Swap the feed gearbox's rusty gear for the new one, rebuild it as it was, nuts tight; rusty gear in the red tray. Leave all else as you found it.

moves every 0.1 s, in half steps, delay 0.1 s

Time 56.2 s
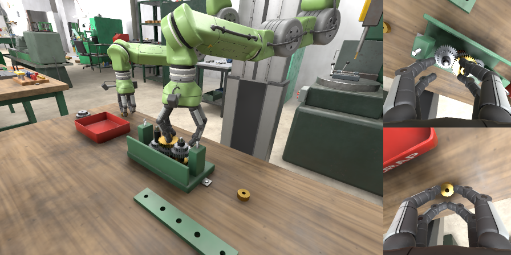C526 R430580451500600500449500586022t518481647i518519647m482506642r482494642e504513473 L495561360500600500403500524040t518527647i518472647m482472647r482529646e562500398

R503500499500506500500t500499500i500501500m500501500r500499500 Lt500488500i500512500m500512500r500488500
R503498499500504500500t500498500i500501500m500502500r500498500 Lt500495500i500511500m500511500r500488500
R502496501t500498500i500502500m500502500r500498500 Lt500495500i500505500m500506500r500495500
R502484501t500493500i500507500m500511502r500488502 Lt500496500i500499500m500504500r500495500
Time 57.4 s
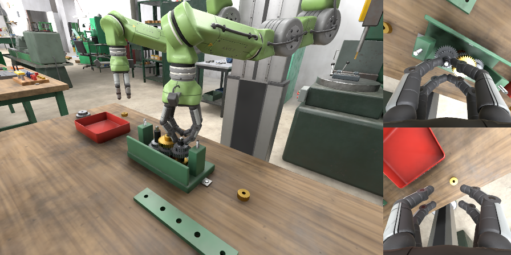C526 R430554439500600500470500595050t518467647i518534647m482532646r482468646e498504469 L495558359500600500403500523013t518513646i518484647m482495643r482506643e562498398

R513480394500528500500 L519450473500484500500
R522486395500528500500 L533466448500476500500
R529490393497528501500 L546484426500472500500
R536492396497528501500 L554494411502472501500
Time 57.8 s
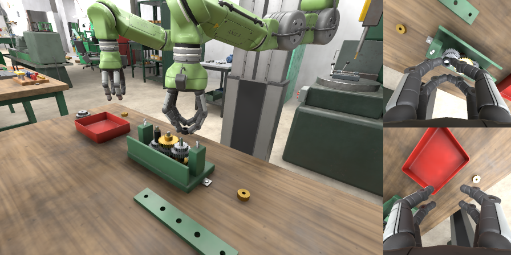C526 R433550416500600501491499600050t518467647i518534647m482533646r482468646e493504459 L500549351500600499401500510013t518513646i518484647m482495643r482506643e563495395

R544496399498528499500 L554500410500472500500
R553498403498528499500 L550510416498474499500
R559498409497528501500 L541534434500474500500
R566498414497528501500 L530562451500472500500
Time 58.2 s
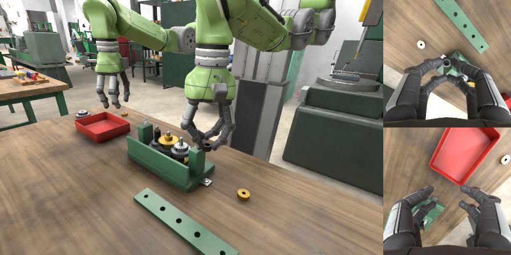C526 R443550393500600501513499599050t518467647i518534647m482533646r482468646e492505449 L511551332500600500401500489013t518513646i518484647m482495643r482506643e565496387

R572498421498528499500 L520586471498472499500
R578498427498528499500 L512598485498476499500
R586498435498530499500 L503596497497484501500
R592498441498530499500 L499580502497490501500
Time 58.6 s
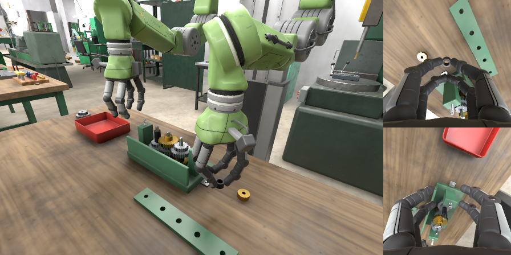C526 R459550375500600500534500594050t518467647i518534647m482533646r482468646e496506440 L515570326500600501405501470013t518513646i518484647m482495643r482506643e565504384

R597498450498528499500 L500554504
R595500460498528499500 L500528504
R584508471500528500500 L500512504
R563526482500524500500
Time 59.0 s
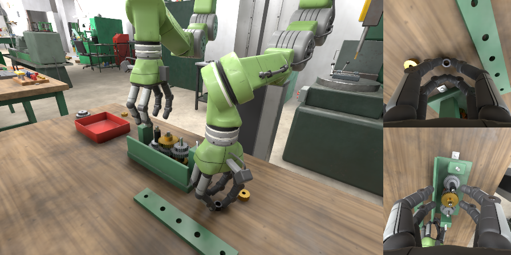C526 R479550364500600500554500584050t518467647i518534647m482533646r482468646e502507436 L515581326500600500405500467013t518513646i518484647m482495643r482506643e564507384

R533552491499516497500
R509562499499510497500
R499548502
R499528504
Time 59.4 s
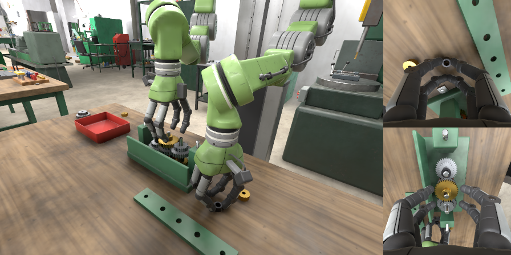C526 R486561362500600501563499578050t518467647i518534647m482533646r482468646e504513436 L514581326500600500405500467013t518513646i518484647m482495643r482506643e564507384

hold
R501500503
hold
hold
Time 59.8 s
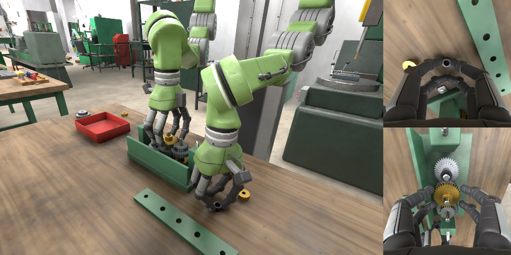C526 R486563362500600500563500578050t518467647i518534647m482533646r482468646e504514436 L514581326500600500405500468013t518513646i518484647m482495643r482506643e564507384

hold
hold
R499498502 L499498504
hold
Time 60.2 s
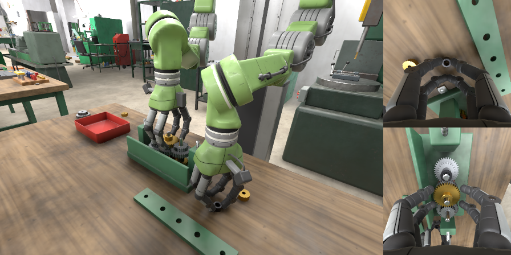C526 R486563362500600500563500578050t518467647i518534647m482533646r482468646e504514436 L514581326500600500405500468013t518513646i518484647m482495643r482506643e564507384

R499498502
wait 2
Rt500502500i500498500m500499501r500501501 L501498503500498500500t500486493i500523489m500513493r500487493
Rt500506500i500495500m500496501r500504501 L501498503500496500500t500494498i500510497m500506498r500494498
Ri500495500m500495500r500505500 L499498502500494500500t500501500i500499500m500499500r500501500
